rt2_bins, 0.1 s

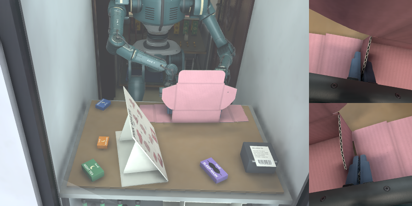R 518 14 831, 49 -4 -87, -9 -100 -1, 2. L 558 254 831, 41 -4 -91, -9 -100 0, 3. Base. Camera 1785 -225 1769, -82 10 -57, 10 99 4

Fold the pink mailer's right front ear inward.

0 128 128 128 128 129 127 253 128 128 128 128 128 128 255 128 128 128
